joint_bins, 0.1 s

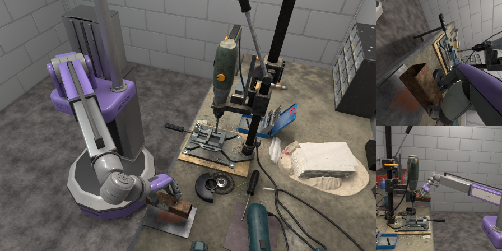R joints -48 95 279 48 -97 -136, 451 662 948, 2 54 -84, -100 4 1, 34, tips 15 17 122, 22 66 123, 5 67 123, -12 58 119, -28 59 108. Torso joints 560. Camera 840 853 1718, -67 -23 -70, -34 94 2

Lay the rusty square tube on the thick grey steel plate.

128 125 132 128 127 125 53 129 128 128 128 128 128 128 128 128 128 128 128 128 128 128 128
